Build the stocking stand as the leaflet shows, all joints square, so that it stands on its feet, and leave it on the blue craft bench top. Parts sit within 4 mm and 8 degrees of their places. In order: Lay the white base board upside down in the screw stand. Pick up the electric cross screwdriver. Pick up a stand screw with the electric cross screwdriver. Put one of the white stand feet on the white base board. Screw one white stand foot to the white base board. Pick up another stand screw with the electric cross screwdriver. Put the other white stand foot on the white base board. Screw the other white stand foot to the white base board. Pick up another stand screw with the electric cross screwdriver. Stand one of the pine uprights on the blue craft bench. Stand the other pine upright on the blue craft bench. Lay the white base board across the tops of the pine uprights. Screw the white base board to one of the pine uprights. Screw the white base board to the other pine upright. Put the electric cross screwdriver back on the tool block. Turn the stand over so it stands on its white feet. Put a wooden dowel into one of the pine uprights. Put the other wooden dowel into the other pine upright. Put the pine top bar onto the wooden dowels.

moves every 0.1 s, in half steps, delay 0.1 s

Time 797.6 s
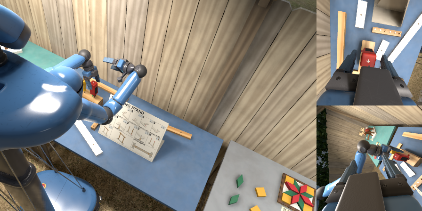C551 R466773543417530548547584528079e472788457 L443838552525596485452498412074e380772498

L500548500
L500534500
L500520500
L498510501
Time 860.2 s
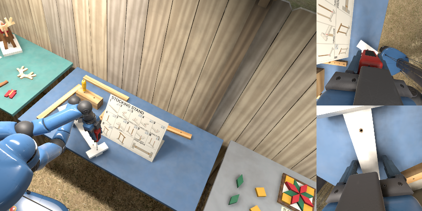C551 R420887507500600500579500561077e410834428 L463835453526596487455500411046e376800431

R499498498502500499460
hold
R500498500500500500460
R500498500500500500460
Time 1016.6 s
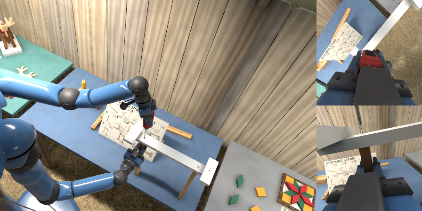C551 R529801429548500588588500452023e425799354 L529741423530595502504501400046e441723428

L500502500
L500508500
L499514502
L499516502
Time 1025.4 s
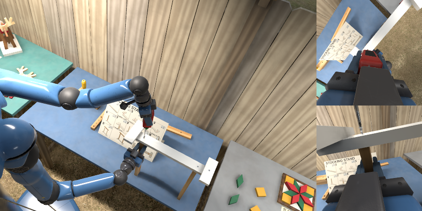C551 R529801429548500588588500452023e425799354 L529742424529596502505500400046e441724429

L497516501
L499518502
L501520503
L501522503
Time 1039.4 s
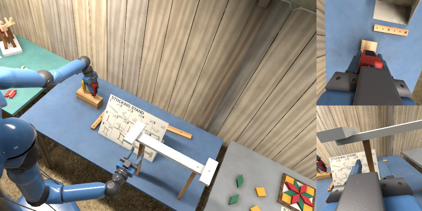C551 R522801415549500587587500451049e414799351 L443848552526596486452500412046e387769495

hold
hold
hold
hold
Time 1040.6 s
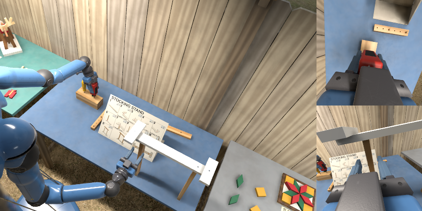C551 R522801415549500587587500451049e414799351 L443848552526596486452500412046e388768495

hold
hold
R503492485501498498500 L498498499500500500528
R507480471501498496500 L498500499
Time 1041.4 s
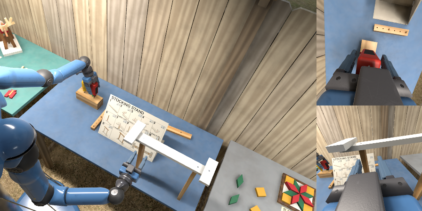C551 R527787404540498592591495460049e424799352 L442847552526596486453500412074e387769495

R535404516496466499500 L500464500
R531408543494462501500 L500450500
R525414563493462503500 L500440500
R520420574495462504500 L500434500498500499500
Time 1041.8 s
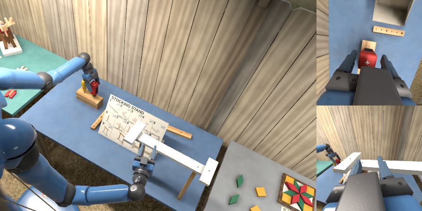C551 R534767412513502599599494487049e451794352 L443837552525596486453500412074e386772492

R511424580496462502500 L501430503497498493500
R505426585496462499500 L502424508497494486500
R498430588499460497500 L504412519495490475500
R492432586501456496500 L504400527494486467500
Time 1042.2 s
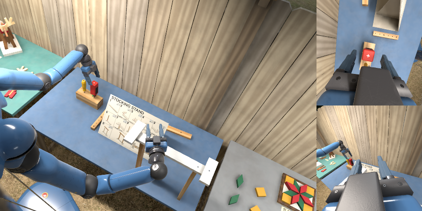C551 R535751430483505598598495517049e473781361 L443820554536592486457503410074e383773493

R487438576504454493500 L499392526494486459500
R486446563509458494500 L493388522495488458500
R489462541509470494500 L484386516495492458500
R494478520508482496500 L479386510496494459500
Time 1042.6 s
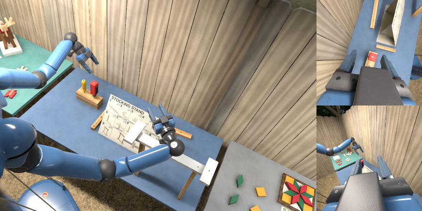C551 R533740445454501589588488546049e487765371 L442795559564576487467511406074e376774495

R497492505504492498500 L474390502499496463500
L473402494500498468500
L478428493498500477500
R499500497500500500500 L486458495498502484500
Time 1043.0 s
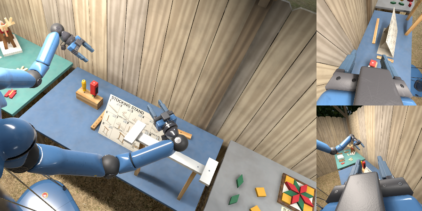C551 R532739445451500587586487549049e489763373 L436775559579560488473518405074e369774497

R500500500 L496480499
hold
hold
hold
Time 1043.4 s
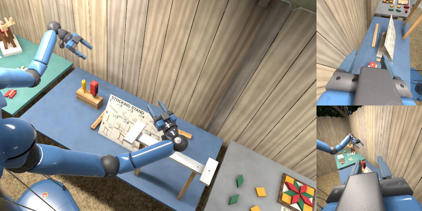C551 R533739445450500587586487549049e489763373 L436772559581557487473518406074e369774497

L498500499
B500497501
B500492502
B500485504
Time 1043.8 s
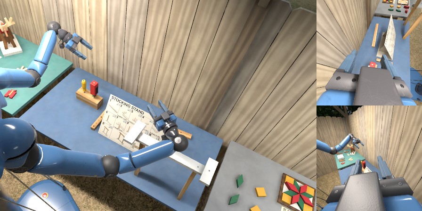C551 R533739445450501587586487549049e490763372 L436773558581557487473518405074e369774496

B500478505
B500472506
B501467507
B501462509
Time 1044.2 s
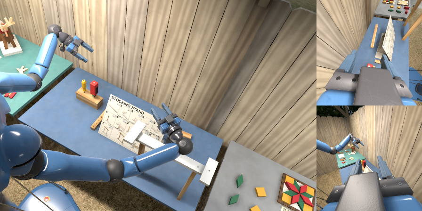C551 R539739439449501586585487551049e497763365 L440773550582557489474518405074e375774487

B501457510
B500453511
B501449512
B501445513
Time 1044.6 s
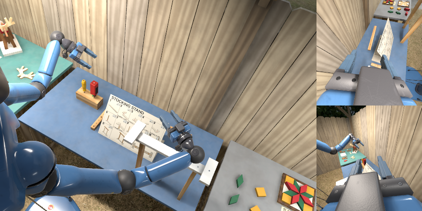C551 R550739429446501584583487554049e511763353 L447773537582557492478518404074e384774471

B501442513
B501439513
B501437514
B501436515
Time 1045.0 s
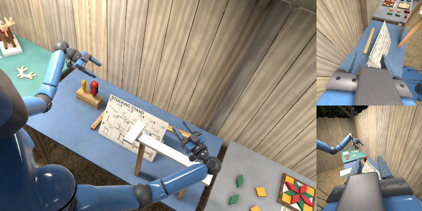C551 R566739415442500582581487557049e529763339 L458772519582557495482518403074e398774451

B501435515
B501435515
B501435515
B502436515
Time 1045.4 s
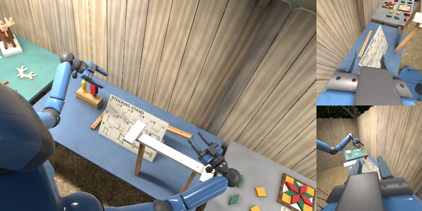C551 R583739402439500579578487561049e550763324 L470772501582557499486518403074e413774430

B502437514
B501439514
B501442513
B501445513
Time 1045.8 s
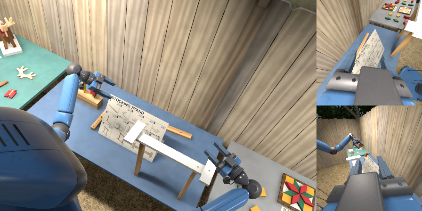C551 R600739390435500576575487564049e570763311 L483772484582557503491518402074e429774411

B501449512
B500453511
B500457510
B500462509
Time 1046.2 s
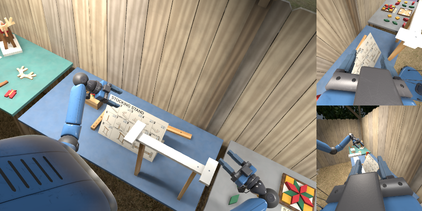C551 R613739382433500574573487567049e585763302 L493772471582557505494518402074e441774397

B501467507
B501473506
B500479505
B500485504
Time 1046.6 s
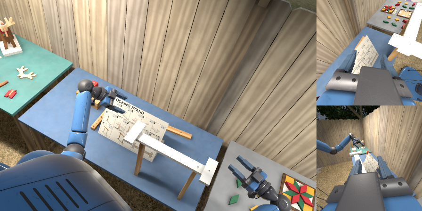C551 R621739377431500573572487568049e595763296 L500772464582557507496518402074e449774388

L494500503 B500491502
hold
hold
hold
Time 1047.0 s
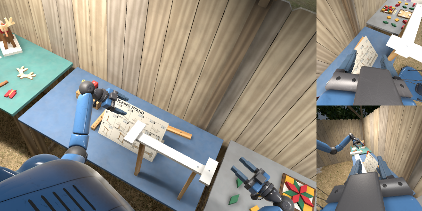C551 R622739376431500572572487569049e597763295 L500772463582557507496518402074e450774387

hold
hold
hold
hold
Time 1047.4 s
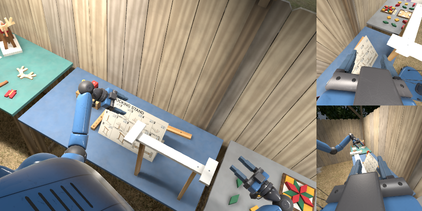C551 R621739377431500572572487569049e597763295 L500772463582557507496518402074e450774387

R499504499 L499504499
R497510500e500512500 L497512500e500512500
R499518501e501520501 L499518501e500520500
R499524501e501526501 L500524500e501528501
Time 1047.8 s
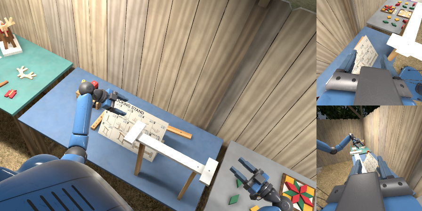C551 R621741376431500572572487569049e597766295 L500775463582557507496518402074e450777387

R500530500e500532500 L500530500e500532500
R501538499e500538500 L501538499e500538500
R501544499e500542500 L500544500e500542500
R500550500e499544499 L500550500e500546497
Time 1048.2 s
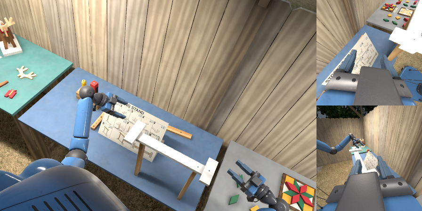C551 R622750376431500572572487569049e597774295 L500783463582557507496518402074e450785387

R500548500e499544499 L500548500e500544497
R499544499e499542499 L500544500e500542500
R499540499e500540500 L500540500e500540500
R500538500e500540500 L499538499e500540500
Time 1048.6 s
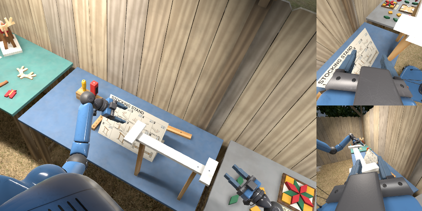C551 R622760376431500572572487569049e596783295 L500794463582557507496518402074e450794386

R500538500e500540500 L499538499e500540500
R499538499e500540500 L500536500e500540500
R499538499e500540500 L500538500e500540500
R500538500e500540500 L500538500e500540500
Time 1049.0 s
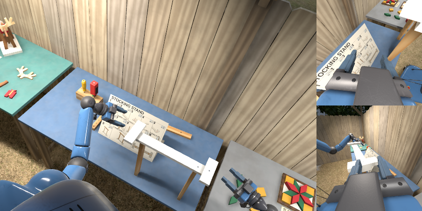C551 R622769376431500572572487569049e596792295 L500802463582557507496518402074e450803386

R500540500e500540500 L500540500e500540500
R500540500e500540500 L500540500e500540500
R500538500e500540500 L499538499e500540500
R499540499e500540500 L499540499e500540500
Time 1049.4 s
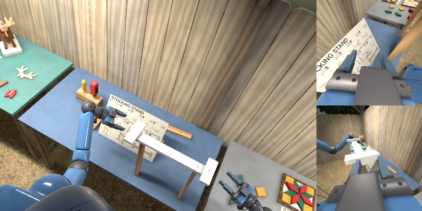C551 R622778377431500572572487569049e596801295 L500811463582557507496518402074e450812386

R499540499e500540500 L500540500e500540500
R500538500e500540500 L500538500e500540500
R500536500e501540501 L500536500e500540500
R500540500e500540500 L500540500e500542500
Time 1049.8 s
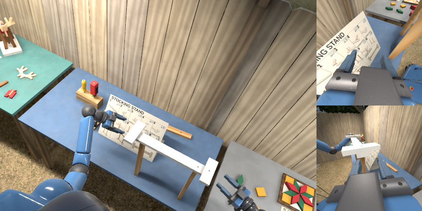C551 R622787376431500572572487569049e596810295 L500820463582557507496518402074e450821386

R500540500e500540500 L499540499e500540500
R499540499e500540500 L499540499e500540500
R499538499e500540500 L500538500e500540500
R500538500e500540500 L500540500e500540500
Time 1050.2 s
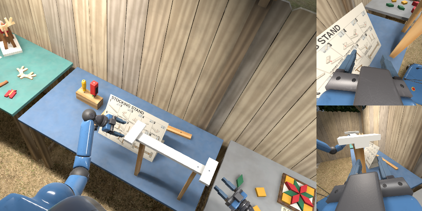C551 R621796376431500572572487569049e596819295 L500829463582557507496518402074e450830386

R500540500e500540500 L500540500e500540500
R500540500e500540500 L500540500e500540500
R499540499e500540500 L500538500e500540500
R499536499e500540500 L499536499e500540500
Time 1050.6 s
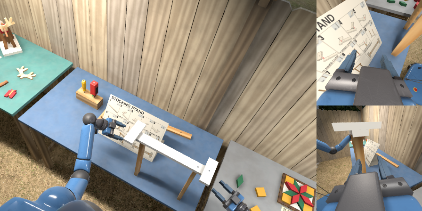C551 R622805376431500572572487569049e596828295 L500838463582557507496518402074e450839386

R500538500e500540500 L499538499e500540500
R500540500e500540500 L500542500e500540500
R500540500e500540500 L500540500e500540500
R500540500e500540500 L500538500e500540500
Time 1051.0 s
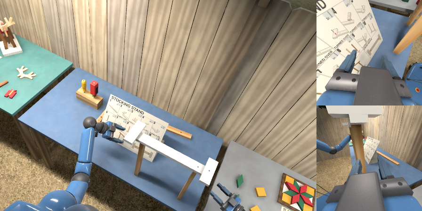C551 R622814377431500572572487569049e596837295 L500847463582557507496518402074e450848386

R500538500e500540500 L500538500e500540500
R499536499e500540500 L500536500e500540500
R499530499e501538501 L499530499e500538503
R500522500e503530500 L499522499e500530503
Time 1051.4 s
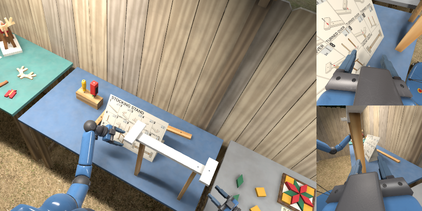C551 R621822376431500572572487569049e596846295 L500855463582557507496518402074e450857387

R500514500e501518501 L500514500e500520503
R499508499 L500508500
hold
hold
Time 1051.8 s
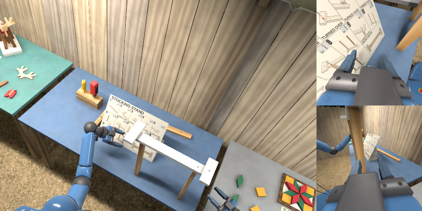C551 R621824376431500572572487569049e597848295 L500857463582557507496518402074e450859387

hold
hold
R510496496499504501500
R525490491498508504500
R543482483501516507500
